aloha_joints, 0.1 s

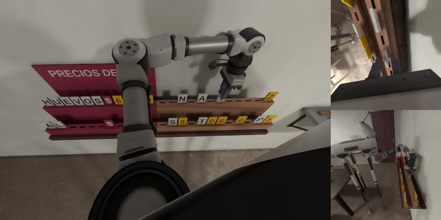R joints 6 108 86 99 72 91 6, 510 -426 1027, -1 0 -100, 93 -37 -1, 26. Torso joints 644. Base. Head -23 52. Camera 239 -29 1428, 56 -24 -79, -39 -92 0
[0.106, 1.879, 1.508, 1.726, 1.249, 1.583, 0.104, 0.24, 0.644, 0.000, 0.000, 0.000, -0.400, 0.911]

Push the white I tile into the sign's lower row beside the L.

[0.104, 1.861, 1.527, 1.742, 1.271, 1.559, 0.096, 0.24, 0.644, 0.000, 0.000, 0.000, -0.398, 0.911]
